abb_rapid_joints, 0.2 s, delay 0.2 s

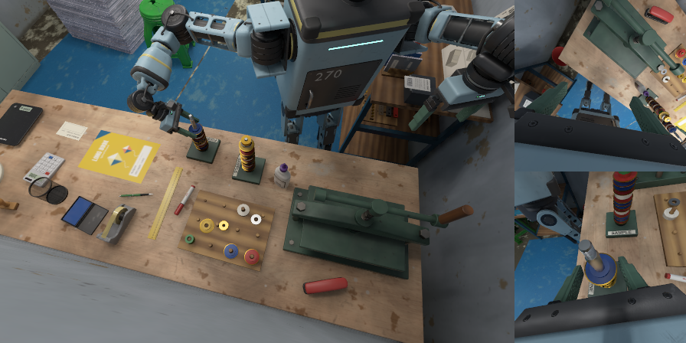R joints 101 131 -108 100 -53 91 -111, 86 -552 171, 16 69 -71, 97 -23 0, 62. L joints 121 14 -74 75 -71 116 -112, 427 61 496, 0 0 -100, 0 -100 0, 110. Torso joints 520. Base. Camera 694 -418 985, -42 7 -91, 20 98 -1
T_ROB_R: MoveAbsJ [101.4,130.8,-108.2,100.2,-53.0,91.1,-111.2], vmax, fine, tool0;
T_ROB_R: g_MoveTo 62.0;
T_ROB_L: MoveAbsJ [120.8,13.9,-74.5,74.6,-71.1,115.6,-111.7], vmax, fine, tool0;
T_ROB_L: g_MoveTo 110.0;
Set_torso [519.9];
Set_base [0.0,0.0,0.0];

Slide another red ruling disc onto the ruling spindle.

T_ROB_R: MoveAbsJ [101.8,123.7,-107.0,88.2,-50.3,94.1,-113.2], vmax, fine, tool0;
T_ROB_R: g_MoveTo 41.0;
T_ROB_L: MoveAbsJ [120.7,13.8,-74.5,74.5,-71.1,115.6,-111.8], vmax, fine, tool0;
